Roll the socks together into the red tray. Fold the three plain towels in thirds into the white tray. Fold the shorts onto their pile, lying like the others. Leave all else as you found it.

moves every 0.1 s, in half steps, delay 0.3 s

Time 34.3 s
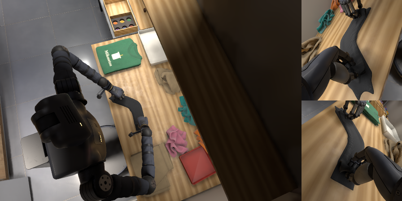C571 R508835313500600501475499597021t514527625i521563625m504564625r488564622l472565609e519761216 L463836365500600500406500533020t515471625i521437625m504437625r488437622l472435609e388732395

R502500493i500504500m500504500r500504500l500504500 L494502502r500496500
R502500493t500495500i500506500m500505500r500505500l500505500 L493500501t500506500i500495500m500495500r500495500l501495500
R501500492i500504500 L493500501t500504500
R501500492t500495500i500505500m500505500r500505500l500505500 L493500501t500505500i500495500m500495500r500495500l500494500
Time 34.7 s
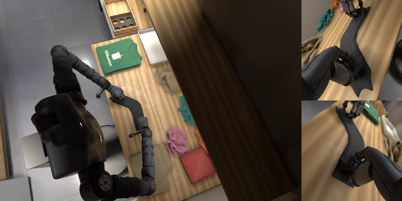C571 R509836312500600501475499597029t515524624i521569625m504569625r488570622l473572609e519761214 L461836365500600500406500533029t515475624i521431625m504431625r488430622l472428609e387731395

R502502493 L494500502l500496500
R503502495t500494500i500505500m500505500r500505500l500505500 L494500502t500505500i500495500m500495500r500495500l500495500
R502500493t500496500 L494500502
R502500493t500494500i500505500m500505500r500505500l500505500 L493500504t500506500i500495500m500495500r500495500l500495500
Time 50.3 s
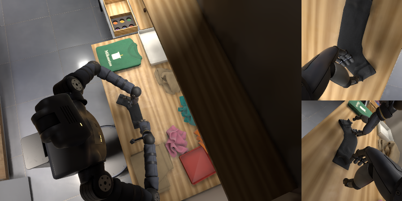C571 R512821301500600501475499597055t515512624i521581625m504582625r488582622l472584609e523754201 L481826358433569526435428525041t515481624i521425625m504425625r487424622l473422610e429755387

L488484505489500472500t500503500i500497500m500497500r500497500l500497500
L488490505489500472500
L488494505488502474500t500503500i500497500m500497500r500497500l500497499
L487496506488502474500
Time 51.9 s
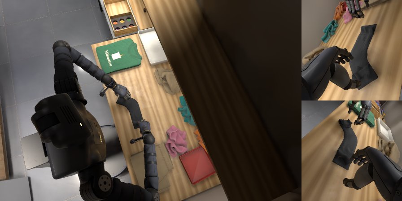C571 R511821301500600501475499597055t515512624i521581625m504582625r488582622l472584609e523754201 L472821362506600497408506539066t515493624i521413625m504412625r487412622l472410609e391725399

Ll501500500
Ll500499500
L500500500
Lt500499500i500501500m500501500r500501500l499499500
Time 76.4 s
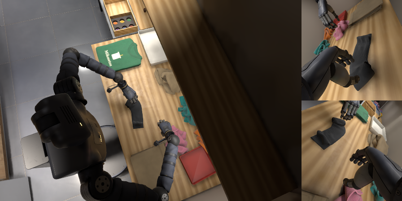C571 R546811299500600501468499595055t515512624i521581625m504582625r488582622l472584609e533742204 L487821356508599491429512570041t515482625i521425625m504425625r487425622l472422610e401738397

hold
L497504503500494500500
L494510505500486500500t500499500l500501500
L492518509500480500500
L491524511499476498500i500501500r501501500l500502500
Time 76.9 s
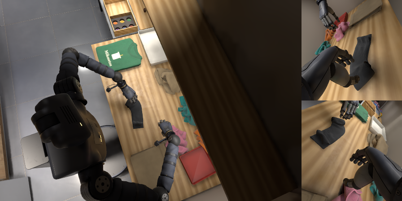C571 R547810299500600501468500595055t515512624i521581625m504582625r488582622l472584609e533742204 L486821356509599491430513570041t515482625i521425625m504425625r487425622l472422610e400738396

L491528511499476498500t500499500m500501500
L492532509499478498500t500498500i500503500m500503500r500503500l500502500
L494534505499486498500t501492499i500504500m500502500
L497534503500494497500t500497500m500503500r500503500l500502500
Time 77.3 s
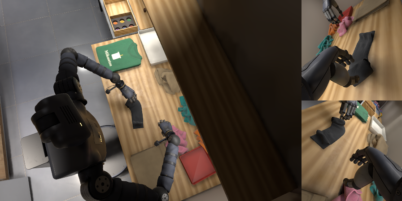C571 R547810299500600501468500595055t515512624i521581625m504582625r488582622l472584609e533742204 L485824358511599492421514560041t515481625i521425625m504425625r487425622l472423609e398738396

L498532501499498496500t500492498i500504499r500506500l500506500
L500530500499500496500t501485496i500508498m500505499r500506500l500507500
L500524500t500498500i500502500m500501500
L498516501499500498500t499506502i500498501m500501500r500498500l500498500
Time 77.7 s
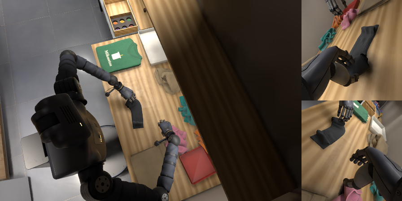C571 R547810299500600501468500595055t515512624i521581625m504582625r488582622l472584609e533742204 L484832360513599492415515551032t516476624i521429625m504428625r487428622l472425609e396741393

L498508501t499510502i500496501
hold
Lt500502500i500497501m500500501
hold
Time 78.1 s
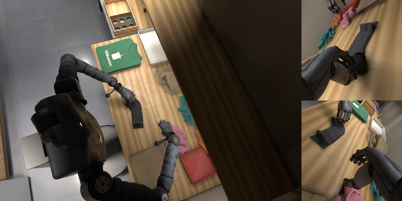C571 R547810299500600501468500595055t515512624i521581625m504582625r488582622l472584609e533742204 L484836359515598491416518550022t516469623i521433625m504431625r487433622l472432610e396746390

hold
Lm500499501
Li500499500
L498504501
hold
L500502500t501494499i500505499m500501500r500506500l500506500
Lt502482496i500511498m500504499
L502504499t503472491i500517496m500507498
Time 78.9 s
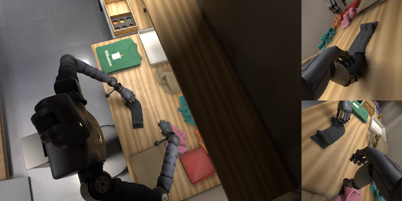C571 R546810299500600501468500595055t515512624i521581625m504582625r488582622l472584609e533742204 L484836360516598490416519550032t515477624i521429626m504430625r487430622l472428610e395746390

L503504497t504464482i499522492m500511496r500503500l500503500
L502502499t504472485i499520492m500511497r500504500l500503500
L502502499t503477488l500503500
L502504499t504476488i499521492m501509498r500503500l500503500
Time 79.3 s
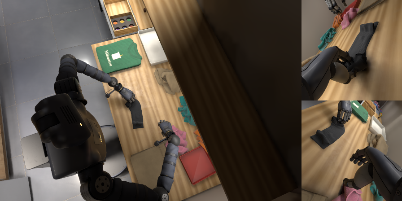C571 R547810299500600501468500595055t515512624i521581625m504582625r488582622l472584609e533742204 L485836359516598490416519550008t516459620i521437625m504435623r487436622l472434610e396746390

L503504497t504475487i499522492m501510497r500503500l500503500
L503502497t504474486m501510497r500503500l500503500
L503502497500502500500i500524491m500511497r500504499l501503500
L503502497t504473484
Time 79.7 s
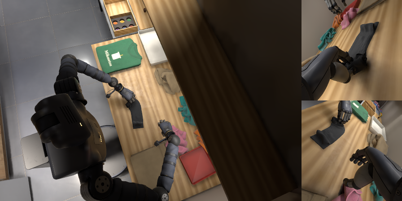C571 R547810299500600501468500595055t515512624i521581625m504582625r488582622l472584609e533742204 L485836359516598491416518550004t516456620i520437625m504438624r487439622l472438610e396746390

L503504497t504472484i499524490m501512496l500502500
Li498525490r500503500l500502500
L502502499
Lt504471483m500512495l500502500
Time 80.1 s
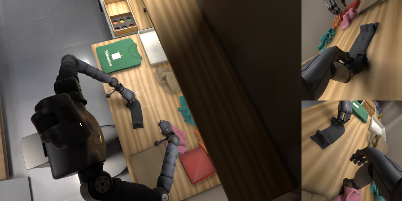C571 R547810299500600501468500595055t515512624i521581625m504582625r488582622l472584609e533742204 L486836358516598490416519551003t517457620i522438626m503439625r487443622l473441610e397746390

L500504500t505470483i504525490r500502500
hold
hold
Lt504469482i502526489m501511495r501502500l500501500
hold
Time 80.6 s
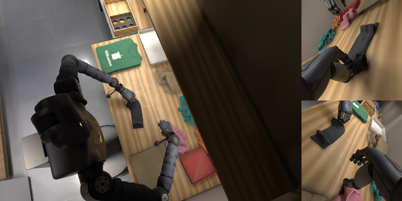C571 R547810299500600501468500595055t515512624i521581625m504582625r488582622l472584609e533742204 L486836358516598490416519551002t516457621i517439626m504441624r487445622l472444610e397747390

Lt503469483
Lt502470483i499525489l500501500
L499500498502500506500
L500496497505502509500t502469483i499526489m500512496r500502499
L503490497508504515500t504468482
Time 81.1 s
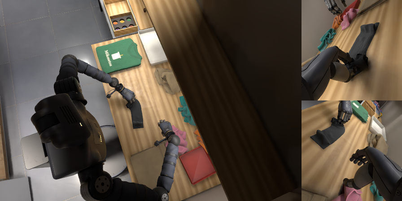C571 R547810299500600501468500595055t515512624i521581625m504582625r488582622l472584609e533742204 L486836358516598490416519551002t518457621i522439626m504441624r488446622l472445610e397747390

L505486496510504521500t504468481i501527488m501512495l500501500
L506482495515506524500t502467480i497528488m501513494r500502500l500502500
L508482493517506525500
L509482492518508524500
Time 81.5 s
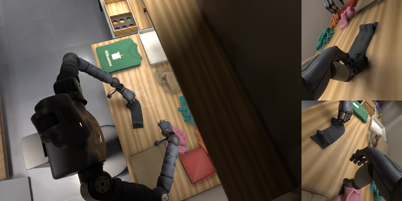C571 R547810299500600500468500595055t515512624i521581625m504582625r488582622l472584609e533742204 L486835358510599493416512553001t519457622i522439626m503442625r488448622l472446610e400744393

L511484491518510524500t502466479i497528487r500501500
L512488489517514522500t502465479l500501500
L511488488517516522500i497528487
L511490485518518521500m502511495
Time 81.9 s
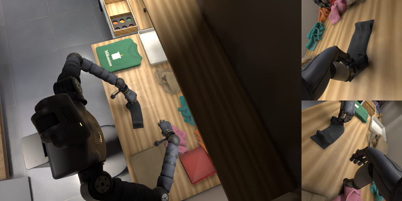C571 R547810299500600500468500595055t515512624i521581625m504582625r488582622l472584609e533742204 L487831357492600505418490557000t519457622i522440627m502444625r488449622l472447610e405746393

L512492484518518521500r500501500
L512498484518518521500
L511500485519518518500i497529487m502511495
L511502485519520515500
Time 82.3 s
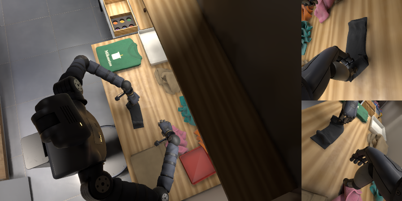C571 R547810299500600500468500595055t515512624i521581625m504582625r488582622l472584609e533742204 L489828355477595520428470563000t520457622i522440627m503445625r488450622l472448610e415750391

L511504485519522515500
L512506484519522515500t501464478m501512494
L512506484520520514500l500501500
L510508484522520513500
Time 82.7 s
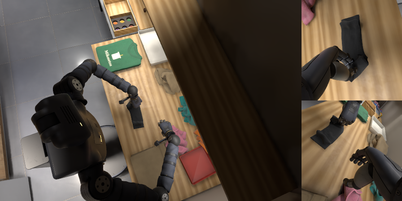C571 R547810299500600500468500595055t515512624i521581625m504582625r488582622l472584609e533742204 L491828353469589534441454566000t520457623i522440627m504445625r488451622l472448610e426755388

L508510485523518514500
L508510488525518513500
L508510488525518513500
L508510488522512510500
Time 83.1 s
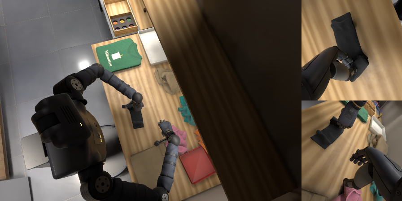C571 R547810299500600500468500595055t515512624i521581625m504582625r488582622l472584609e533742204 L493829351466579552457438566000t520457623i522440627m505445625r488451622l472449610e437758382

L508512488517504507500
L508510491510502505500
L506506492
L505504496503500500500
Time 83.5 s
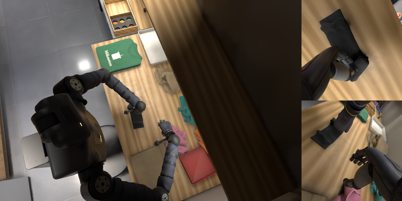C571 R547810299500600500468500595055t515512624i521581625m504582625r488582622l472584609e533742204 L495831348467563570473422557000t520457623i522441627m505446625r488451622l472449610e447761375

hold
L500500500500500500500
hold
hold
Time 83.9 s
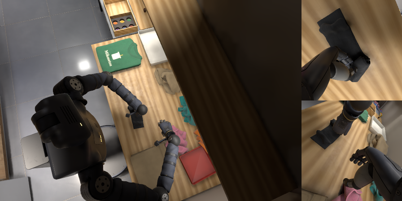C571 R547810299500600500468500595055t515512624i521581625m504582625r488582622l472584609e533742204 L497832347466559573476419553000t521457623i522440627m505446625r488451622l472449610e451762372

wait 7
L499498498t500466480i497528487m500511494l500499500
L500496497t498478490i498519492m499506497r500497500l500496500
L502494499t495502499i499502497m499494499r500492500l499488500
L503492497t495507501i499501498m500496500r500492500l500491500
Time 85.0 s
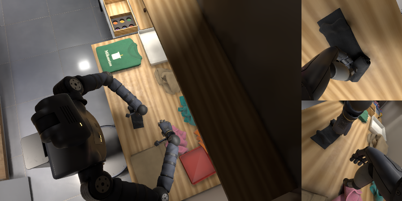C571 R547810299500600500468500595055t515512624i521581625m504582625r488582622l472584609e533742204 L497832347466559573476419553000t521457623i522440627m505446625r488451622l472449610e451762372

L503490495t495517501i500492498m500488500r500488500l500488500
L503492492t496512502i500496500m500494501r500493500l501495500
L505494490t498514500i500490500m500490500r500490500l501492500
L505494490t500505500i500496500m500497500
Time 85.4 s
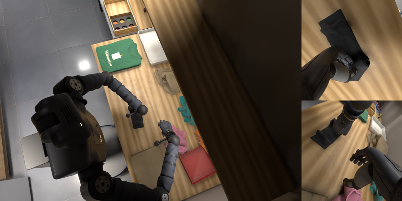C571 R547810299500600500468500595055t515512624i521581625m504582625r488582622l472584609e533742204 L497831346466559573476419553007t517463623i521440625m504441625r488443622l472439610e451762372

L505494488t501504500i500495500m500495500r500492500l500492500
L505494488t501502500i500497500m500496500r500494500l500494500
L505494490499500498500t500502500i500497500
L503492492496500498500t500503500i500497500m500497500r500497500l500497499
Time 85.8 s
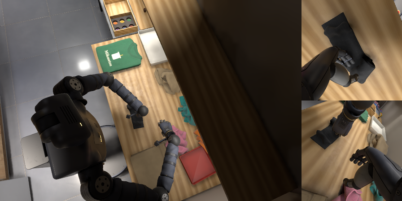C571 R547810299500600501468500595055t515512624i521581625m504582625r488582622l472584609e533742204 L498829344466559573476419553030t515477624i521431625m504431625r488432622l473430610e452762371

L502490493492500497500
L503488495490500495500t500503500i500498500m500498500r500498500l500497500e496492514
L502488496489500496500l500498500
L502490496489500496500i500498500
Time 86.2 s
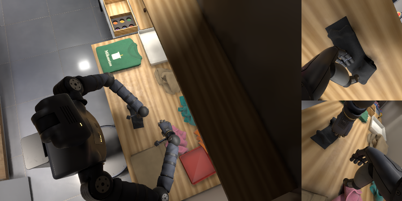C571 R547810299500600501468500595055t515512624i521581625m504582625r488582622l472584609e533742204 L499828342466561572475420555037t515479624i521427625m504427625r488426622l473425609e453762370

L500494497490500495500m500499500r500499500
L500494497493500495500
L500496500496500498500
hold
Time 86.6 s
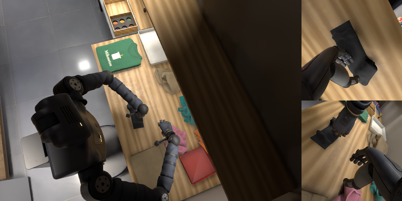C571 R547810299500600501468500595055t515512624i521581625m504582625r488582622l472584609e533742204 L500826341469567567472426561041t515481624i521425625m504425625r488425622l472422609e451761373

hold
hold
R506498500500498500500 L500496500496500498500
R511496501 L498492501490500495500l500499500
R518494500500498500500 L497488503485500492500
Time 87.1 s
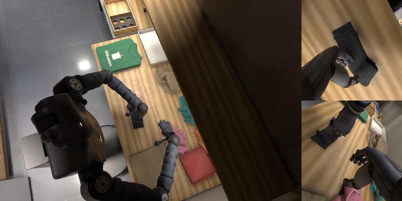C571 R547810299500600500468500595055t515512624i521581625m504582625r488582622l472584609e533742204 L500825341470569565471428563042t515482624i521424625m504425625r488424622l472422609e450760374

R524494500500496500500 L497486505479500492500t500501500m500499500r500499500
R530492501500496500500 L497484508476498491500
R533490501500496500500 L495484510474498488500
R534488499500494500500 L494484511473500487500
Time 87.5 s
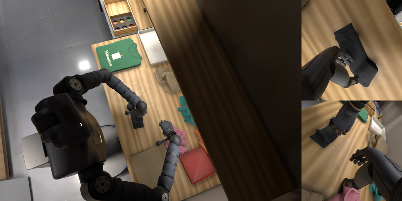C571 R549810299500600501467500594055t515512624i521581625m504582625r488582622l472584609e533742205 L500824341472574561469433568042t515482624i521424625m504424625r488424622l472422609e447760377

R533490501500494500500 L494488511471500488500
R530492501500496500500 L495492512472500490500
R530492501500496500500 L493496514474500488500
R530490501500494500500 L493496517473500487500
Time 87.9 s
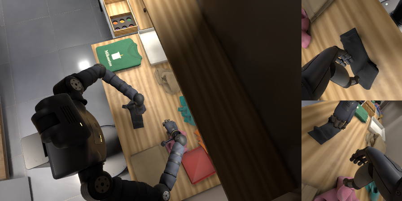C571 R556808299500600501463500593055t515512624i521581625m504582625r488582622l472584609e535741208 L499821342479587545463450579043t515482624i521424625m504424625r488423622l472421609e438757383

R530492501499494498500 L492498518471500488500
R528492499499496498500 L490500519472500490500
R527492500500496500500 L492500521474500488500
R527492500500494500500 L490500522473500487500
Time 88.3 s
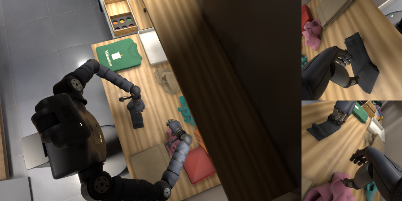C571 R562806299500600501460499591055t515512624i521581625m504582625r488582622l472584609e536740213 L498820344487596526460471587043t515482624i521424625m504424625r488423622l472421609e428753389

R526492499 L490502522473500487500
R521494500500496500500 L490502522475500490500
R520494501500496500500 L490502522478498490500
R516494500500496500500 L493502517483498493500
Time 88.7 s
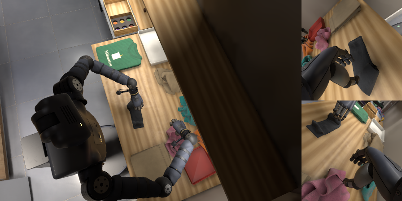C571 R569804299500600500456500590055t515512624i521581625m504582625r488582622l472584609e537738217 L496820348496600506458493591043t515482624i521424625m504424625r488423622l472421609e419750392

R510496499 L495502512488500495500
hold
hold
R500500500
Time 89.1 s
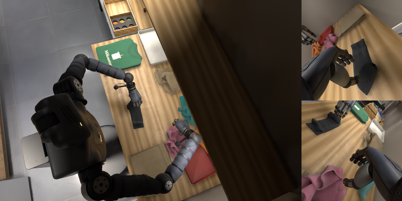C571 R573803299500600500454500589055t515512624i521581625m504582625r488582622l472584609e538737221 L495821351504599490458511590043t515482624i521424625m504424625r488423622l472421609e413748393

hold
L500500500500498500500
L497502503500492500500
L491504505500484500500
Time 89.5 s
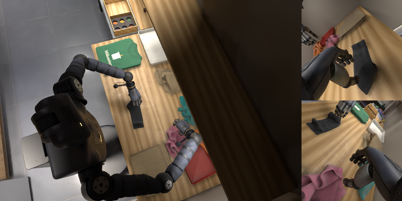C571 R573803299500600500453500588055t515512624i521581625m504582625r488582622l472584609e538737221 L495821352505599487458514590043t515482624i521424625m504424625r488423622l472421609e413748392

L487506509500476500500
L484512512500468500500t500499500
L484516512502464499500t500500501m500501500
L485520510500466500500m501500500r500501500l500501500
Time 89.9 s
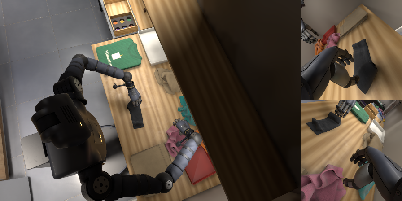C571 R573803299500600500453500588055t515512624i521581625m504582625r488582622l472584609e538737222 L494821352506599487453514587043t515482624i521424625m504424625r488423622l472421609e410748393

L487524509500472500500m500501500
L491526508500478500500t500498499
L495528504499486498500i500501500m500501500r500501500l500501500
L498530501497494497500t500497499i500503500m500503500r500503500l500502500
